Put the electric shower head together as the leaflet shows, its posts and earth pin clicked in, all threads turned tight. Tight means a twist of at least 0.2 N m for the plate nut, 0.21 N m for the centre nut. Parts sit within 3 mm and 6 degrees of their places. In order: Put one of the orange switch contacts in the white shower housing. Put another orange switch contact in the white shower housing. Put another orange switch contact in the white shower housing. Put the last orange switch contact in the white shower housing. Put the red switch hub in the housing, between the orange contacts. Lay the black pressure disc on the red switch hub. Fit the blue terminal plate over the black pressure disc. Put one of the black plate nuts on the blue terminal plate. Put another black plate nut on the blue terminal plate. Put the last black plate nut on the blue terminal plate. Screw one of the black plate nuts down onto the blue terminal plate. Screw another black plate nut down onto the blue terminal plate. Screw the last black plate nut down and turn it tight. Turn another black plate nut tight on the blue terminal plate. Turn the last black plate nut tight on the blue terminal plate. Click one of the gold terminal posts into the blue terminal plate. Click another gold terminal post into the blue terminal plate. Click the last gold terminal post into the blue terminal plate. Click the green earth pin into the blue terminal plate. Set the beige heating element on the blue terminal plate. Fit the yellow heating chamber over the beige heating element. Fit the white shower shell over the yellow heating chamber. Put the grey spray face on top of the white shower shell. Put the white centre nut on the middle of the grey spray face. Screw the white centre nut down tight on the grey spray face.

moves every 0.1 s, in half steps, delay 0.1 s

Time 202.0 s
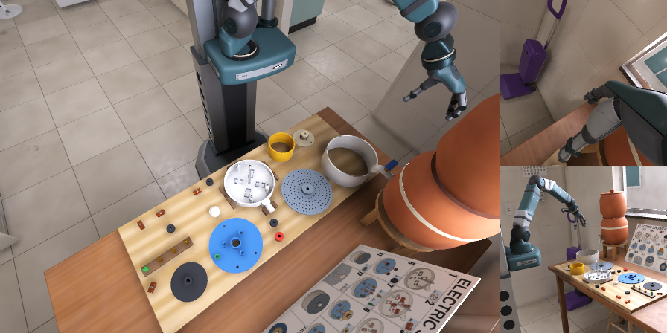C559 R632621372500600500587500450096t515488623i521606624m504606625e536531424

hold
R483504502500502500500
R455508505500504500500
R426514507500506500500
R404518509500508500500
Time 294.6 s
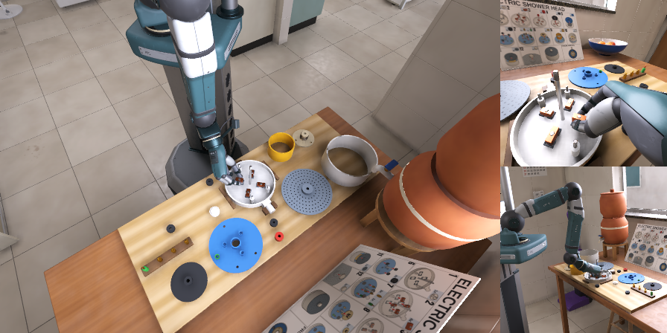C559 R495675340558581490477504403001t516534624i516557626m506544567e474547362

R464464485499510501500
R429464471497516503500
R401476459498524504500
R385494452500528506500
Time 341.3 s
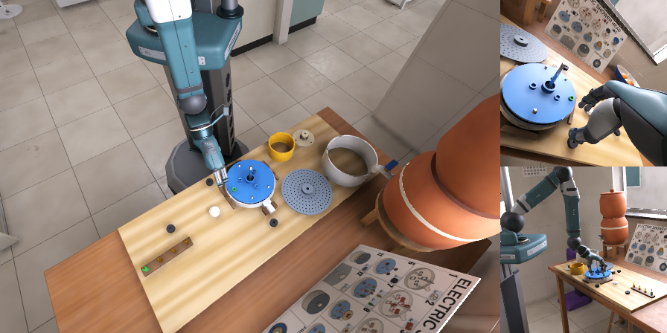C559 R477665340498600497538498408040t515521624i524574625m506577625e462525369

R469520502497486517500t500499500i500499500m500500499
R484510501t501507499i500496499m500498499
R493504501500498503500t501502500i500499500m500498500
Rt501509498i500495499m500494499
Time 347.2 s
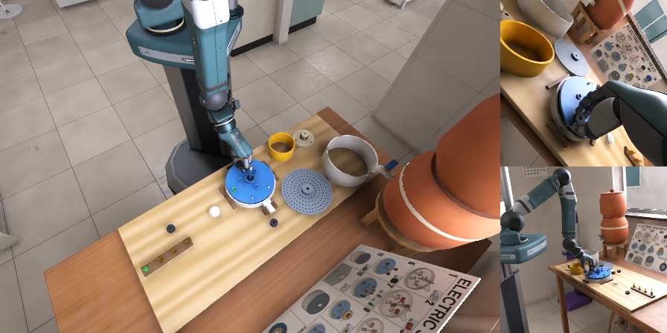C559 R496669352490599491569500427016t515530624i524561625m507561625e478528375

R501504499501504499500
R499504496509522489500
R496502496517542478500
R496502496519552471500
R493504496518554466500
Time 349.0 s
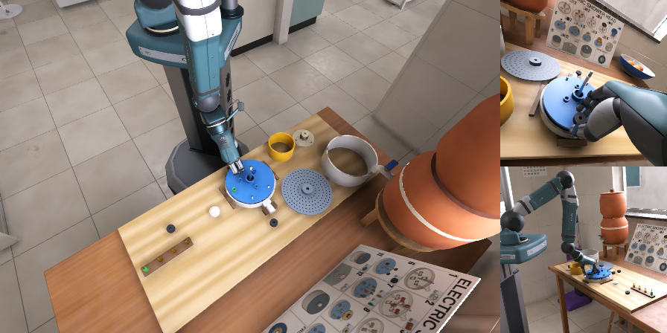C559 R496669351527596505518500402032t515522625i524570625m506568624e476532371

Rt500500499m501509501
Rt500501500
Rt500501500
hold
R500502500m500501501
hold
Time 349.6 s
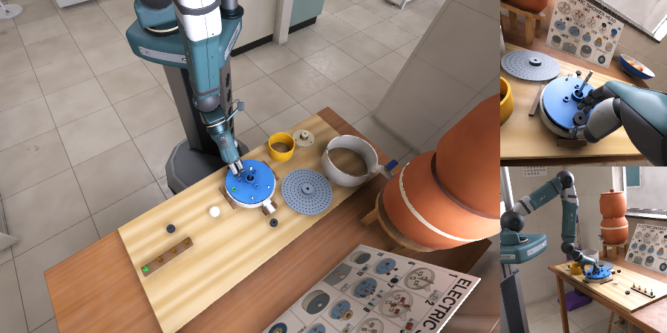C559 R495669351527596505518500402035t515522625i524571625m507574625e476532371

Rm500500501
hold
R501486499501500501500m500500501
R503458494504498504500m500499501
R507422487507496507500m500498500
R512390478511492514500
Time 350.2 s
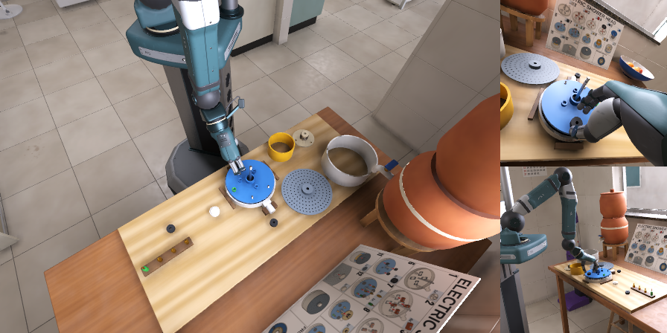C559 R496661350524597507519503402034t515522625i524571625m507573626e473522377

R525392454518486522500m500498499
R541418419525482529500
R555452390530478532500
R561480373535474533500
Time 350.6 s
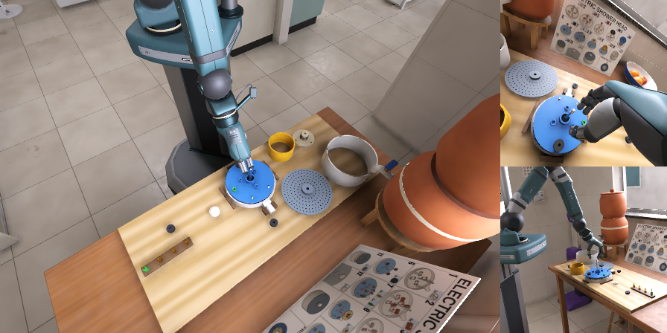C559 R503644335504597525529523407034t515522625i524571625m507571625e467510386

R558514378535474531500
R552546389532476525500
R543568406528478520500
R536578424524482516500
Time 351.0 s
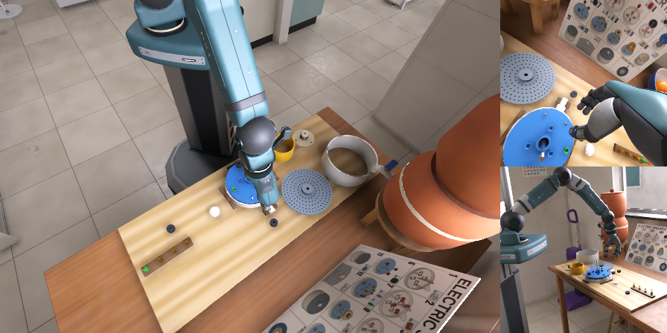C559 R513651313479586546537550422034t515522625i524571625m507571625e476535369

R527572444517486512500
R519552462511490506500
R512530478
R504512490500498500500
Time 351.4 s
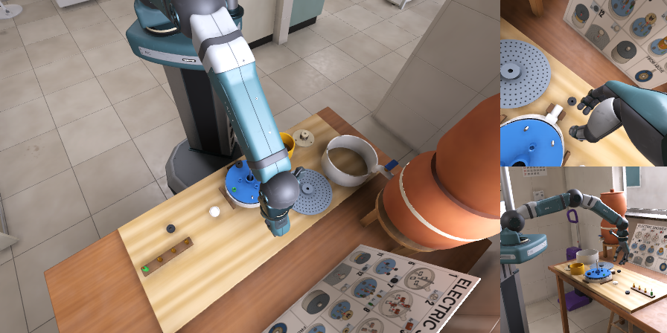C559 R517662305470580553539560431034t515522625i524571625m507571625e480558362

hold
hold
R501500499
hold
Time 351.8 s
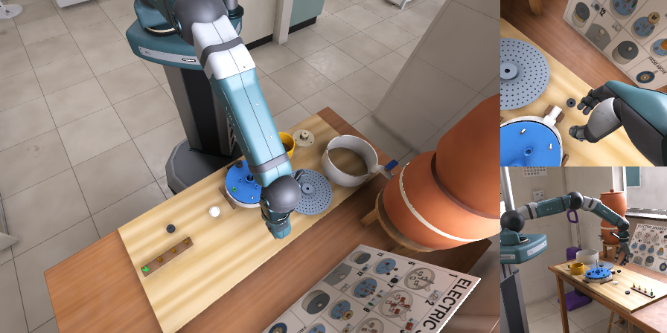C559 R517663304470580552540560431034t515522625i524571625m507571625e480559362

R500500500
hold
hold
R501504501t500505500i500495500m500496500
R506510503
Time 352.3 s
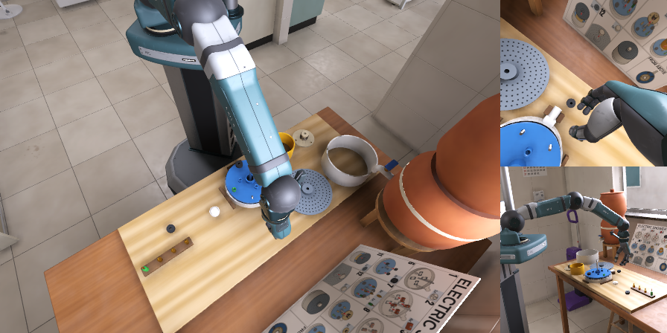C559 R518663304470580552540560431031t515523625i524570625m507570625e480559362

R507514504500498500500t500502500i500499500m499500500
R507512504t500507498i499497499m500497499
R507514504t500503499i500498500m500499500
R504514504t500508498i500495499m500496499
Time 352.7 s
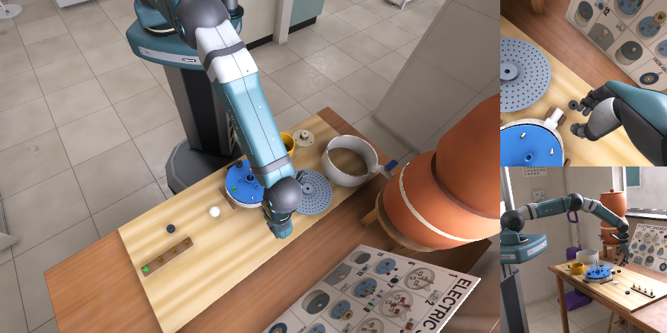C559 R519666305470580552540560431021t515530623i523566625m507567625e481562362

R504518504500498500500t501511497i499494498m500494498
R506518503t500496501i500502500m500500501
R504520502
R501520501
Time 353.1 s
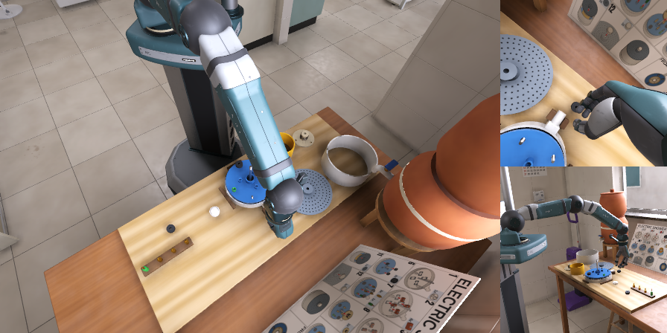C559 R520670306469580552541560431019t516531624i523565625m507565625e482565362

R501514501i500501501
R500504500
hold
hold
R500506500
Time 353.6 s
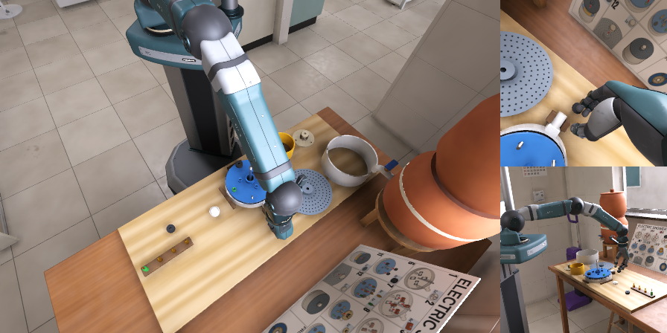C559 R520671306469580552541560431024t515527624i524566626m507566625e482566362

R500512500
R503514497
R506508492
R509502486
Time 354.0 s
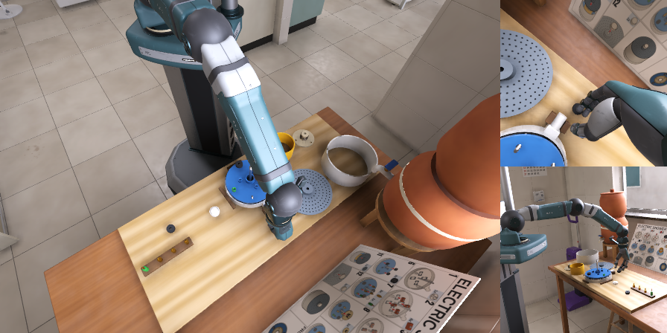C559 R521673305469580552541560431022t515527624i523564625m506565625e482570362

R509496486i501503500
R507486490i501504501
R503478497
R500482500
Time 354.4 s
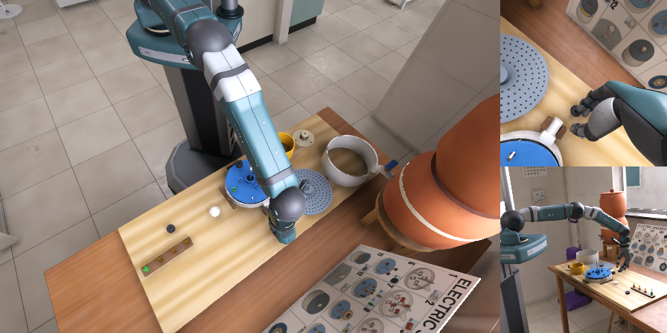C559 R522672303469580552541560431024t515527624i524567626m506566625e483571362

R499492501i500499500
hold
hold
hold
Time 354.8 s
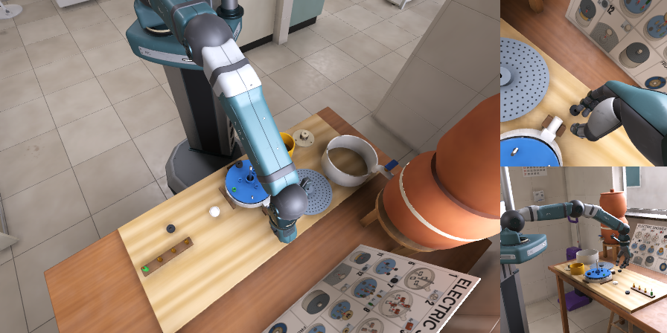C559 R522670303469580552541560431024t515527624i524566626m506566625e483570362

R501500499487494493500t500495500i500505500m500506500
R503500497471488484500
R503500500455482476500
R501502501444478473500
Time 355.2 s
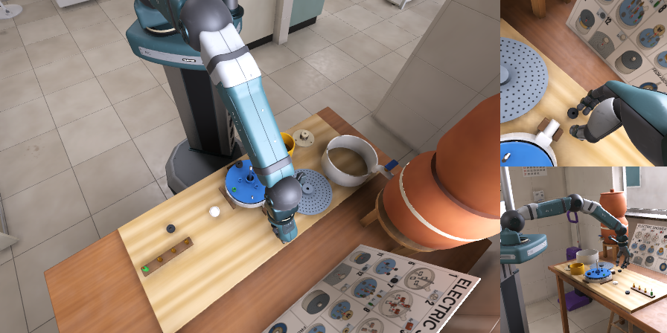C559 R523671302475591534552542425033t515523624i524571626m506572625e482557363

R501502501444480473500
R501502501450484479500
R500502500461488485500
R501502499475492491500
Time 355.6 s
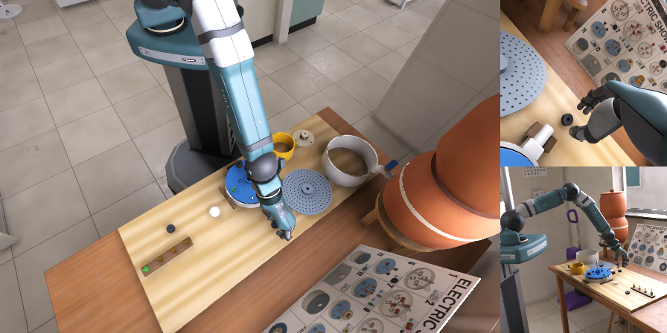C559 R524671301488599497565506424034t515522624i524571626m506572626e481546366

R501500499487496495500
hold
R500500500
hold
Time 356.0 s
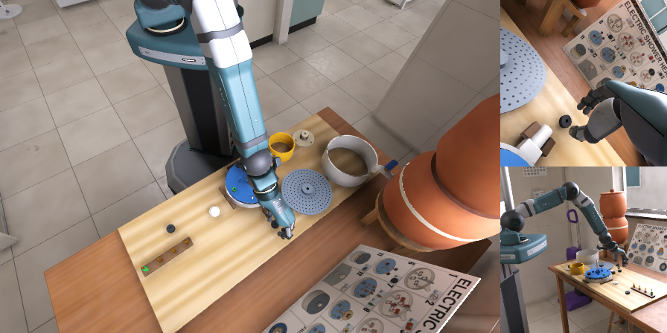C559 R524672300490599491567500425034t515522624i524571626m506572626e481546366

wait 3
R501508507
R502518514500498500500
R502524514
R503522511
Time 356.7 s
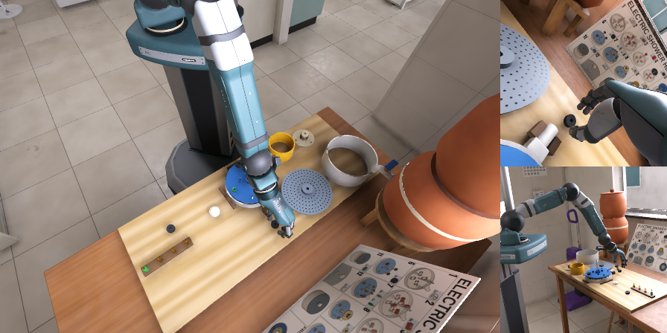C559 R524675303490599491567500426034t515522624i524571626m506572626e482548366

R500522508
R500520506
R501512501
hold
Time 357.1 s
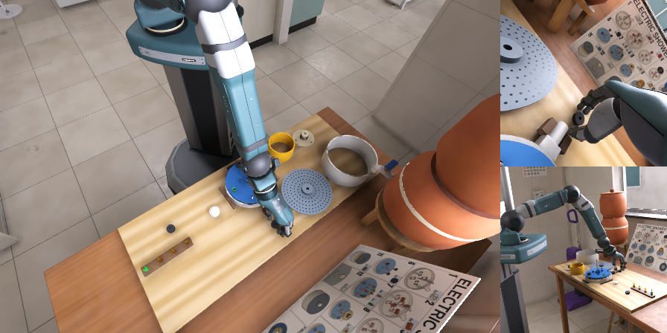C559 R525678304490599491567500426034t515522624i524571626m506572626e483550366

Ri500501500
hold
Ri500502500
hold
Ri500502500
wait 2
Rt500505500i500496500m500495500
hold
Rm500494500
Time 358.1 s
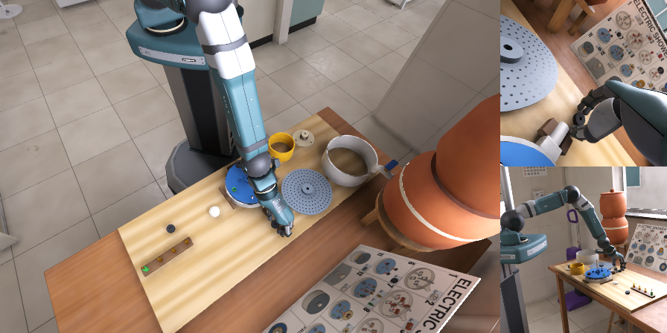C559 R525678304490599491567500426028t515525624i523569625m506568626e483551366

Rt500504500i500496500m500494500
Ri500496500m500494500
Rt500504500i500495500m500494500
Rt500499500i500495500m500499499
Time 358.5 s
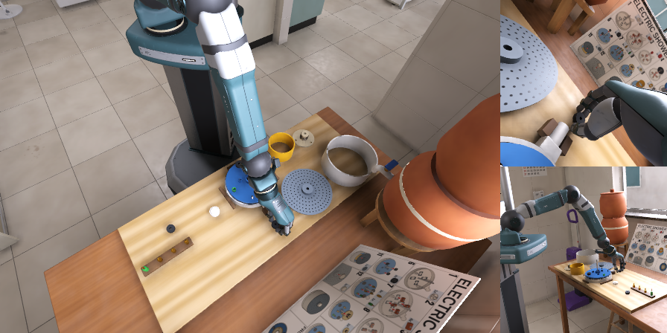C559 R525678304490599491567500426021t515528624i524565625m507563626e483550366

Ri500495500m500500499
Ri500495500
Ri500494500
Rt500502500i500499500
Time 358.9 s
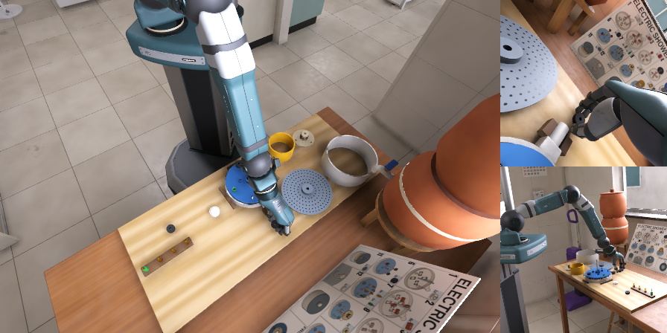C559 R525678304491599491567500426021t515526624i524561626m507563625e483550366

Rt500508499i500497499m500497499
Rt501514497i499495498m500494498
Rt501517495i499492497m499493497
R499490501
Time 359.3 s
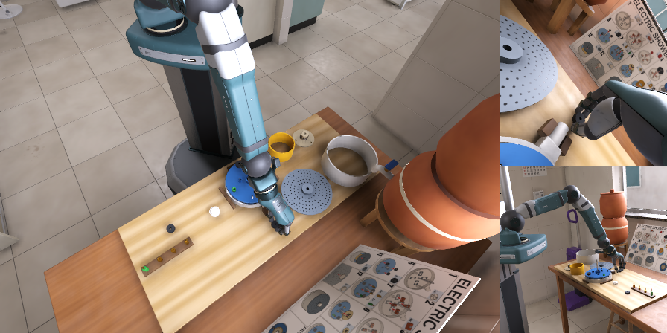C559 R525678304490599491567500426017t515529624i524561626m506562625e483550366

R497466503i498490497m499492497
R497438514500498500500
R495416535500496500500
R491424563500494500500
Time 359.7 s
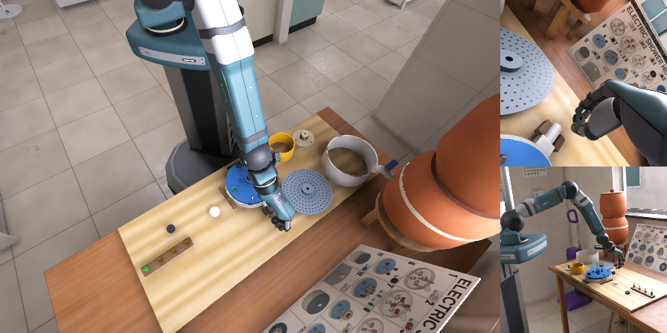C559 R524667307490599491568500427016t515529624i524560626m506561625e481540369

R485454592500492500500
R483486601500492500500
R487504590501492501500
R491514569501494501500
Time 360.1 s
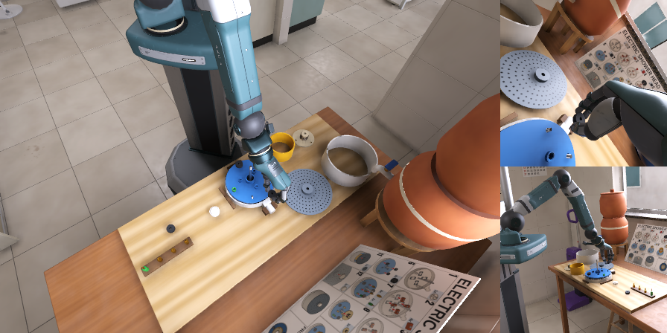C559 R521662326491599490572499431016t515529624i524560626m506561625e481528377

R493518545501496501500
R498516524
R501508510
hold
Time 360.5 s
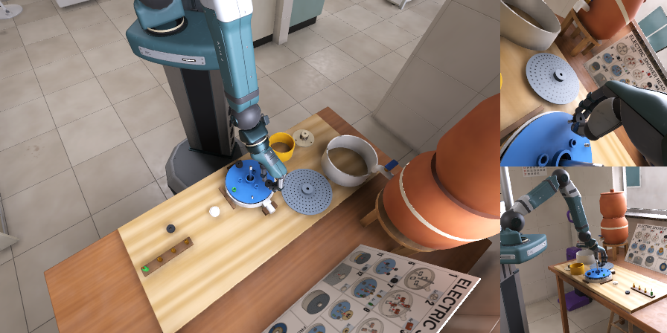C559 R520665332491599490574500432016t515529624i524560626m506561625e483529377

R500500500500500500500
hold
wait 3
R500510500
R500522500
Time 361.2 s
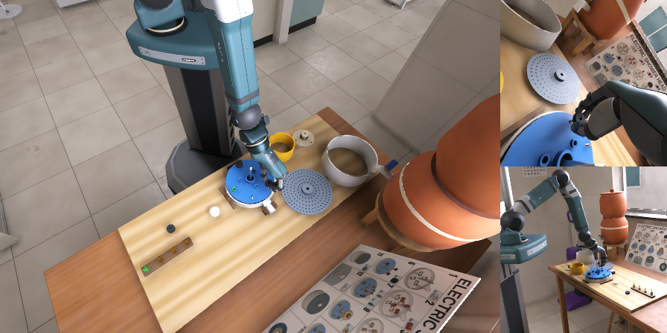C559 R520665332491599490574500433016t515529624i524560626m506561625e483530377

R501522499
R500516500
hold
R500502500
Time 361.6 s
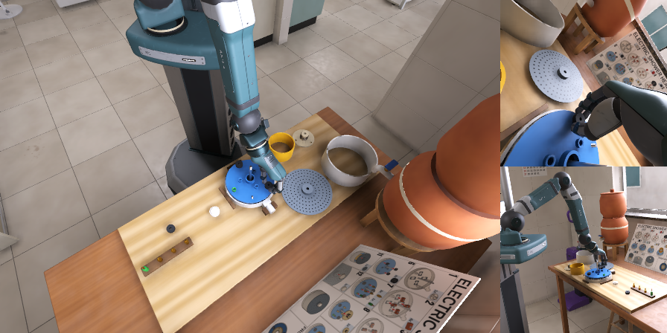C559 R520669332491599490574500433016t515529624i523560626m506561625e484532376

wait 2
R500504500
R501504499501504499500
R499504496510520490500
R496504496519540479500t501517495m501495498
R494504494522552471500
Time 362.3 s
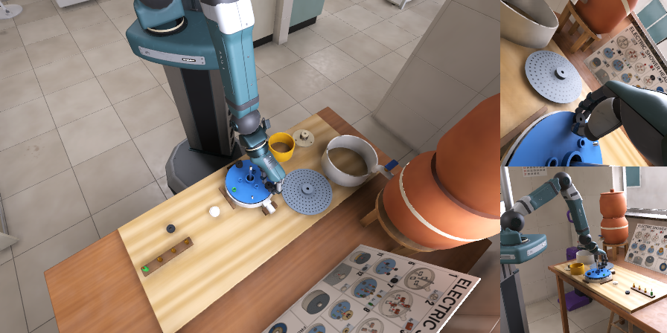C559 R520669332498600498564500423016t514528624i523559625m506560624e483533375

R493504496519554468500
R493506498518552466500
R493506498515548466500
R494506500509530478500
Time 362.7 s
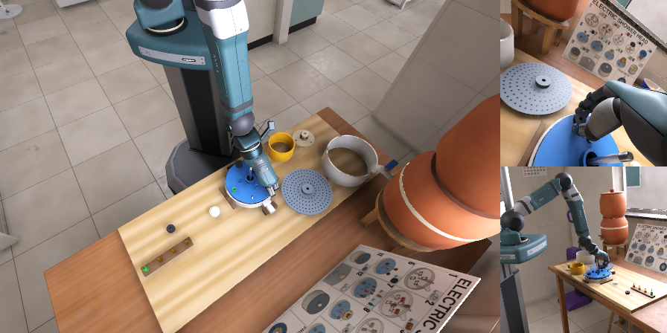C559 R520669332522597507531500405016t513528624i523559625m507561624e482534373

R497504500503512492500t504517495
R500504500
hold
Rt502513497i499494498m499495499
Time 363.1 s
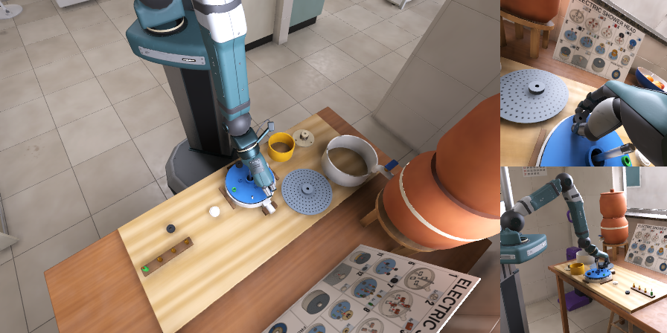C559 R520669332526596507526500404017t514529624i524560626m507561624e482534373

Rt501504499i500498499m500498500
Rt500499500i500501500m500501500
Rt500497500i500503500m501503500
Rt500495500i499505500m500505500
Rt500493500i500512500m500510501
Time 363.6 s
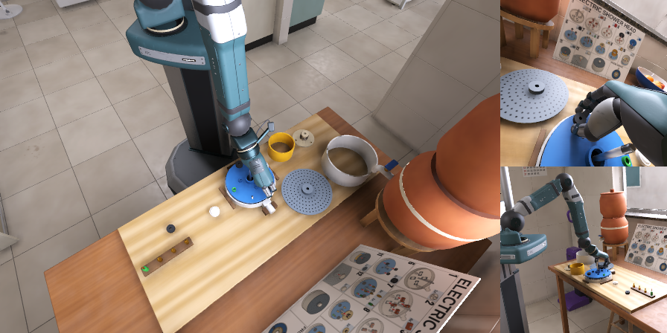C559 R520669332526596507526500404021t514526624i524562626m507563624e482534373

Rt501496500i500509500m500511501
Rt501499500m500510501
Rt501501500i500501500m499508501
hold
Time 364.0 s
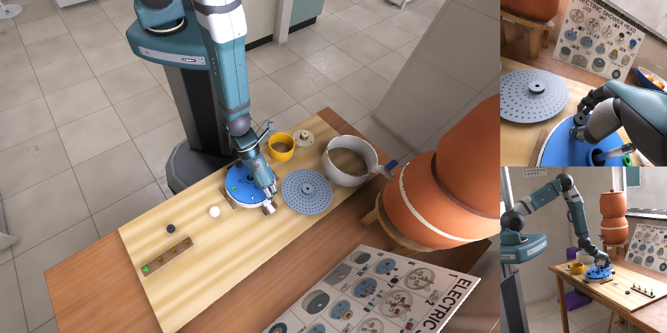C559 R520669332526596507526500404035t515521624i524572626m507572624e482534373

Rm499503502
Rm500497500
Rm501495500
R499496499
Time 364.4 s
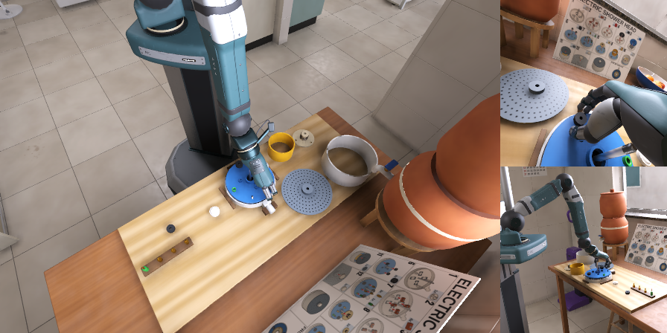C559 R520670332526596507526500404036t515522624i524572626m506574625e482535373

R493478493499500501500
R481460480498500504500m500499500
R453466451496502510500
R425482419494502514500
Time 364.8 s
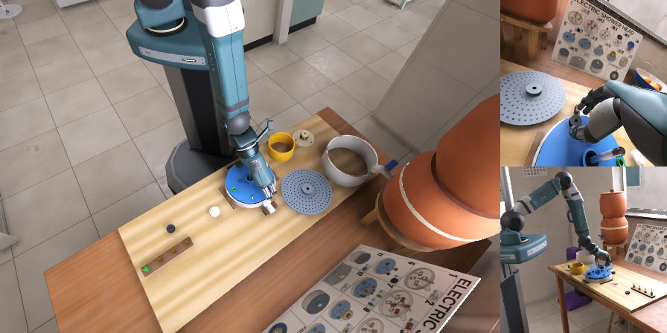C559 R517664329524597506526499404034t515522624i524572626m507571625e478530373

R407496409493504515500
R396498414494504517500
R386498427493504518500
R380498435494504517500
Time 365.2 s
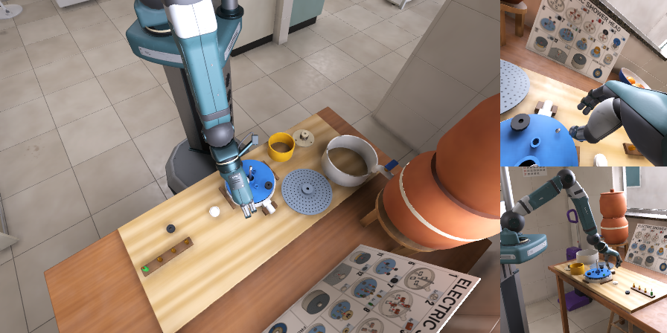C559 R497663311513599501524498403034t515522624i524572626m507571625e466530367

R372500448495504518500
R368500460497504520500
R366500476498504518500
R366502487498504518500
